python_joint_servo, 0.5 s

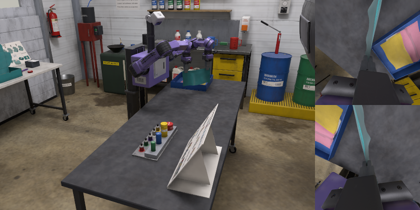R joints 128 5 84 101 -23 -97 69, 318 93 220, -1 0 -100, 78 -62 0, 3. L joints 122 62 77 112 -28 -122 -36, 443 250 218, 0 -1 -100, -78 63 0, 3. Torso joints 672. Base. Camera 1159 -1784 817, -47 79 -40, 86 50 -2
right.servo_j([2.227, 0.082, 1.460, 1.764, -0.407, -1.700, 1.207])
right.gripper.move(0.003)
left.servo_j([2.130, 1.077, 1.343, 1.962, -0.490, -2.126, -0.636])
left.gripper.move(0.003)
torso.move(0.672)
base.move(0.000, 0.000, 0.000)

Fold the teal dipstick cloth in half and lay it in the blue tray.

right.servo_j([2.229, 0.079, 1.460, 1.763, -0.406, -1.700, 1.208])
right.gripper.move(0.005)
left.servo_j([2.135, 1.081, 1.339, 1.964, -0.487, -2.129, -0.629])
left.gripper.move(0.005)
base.move(0.000, 0.000, 0.265)
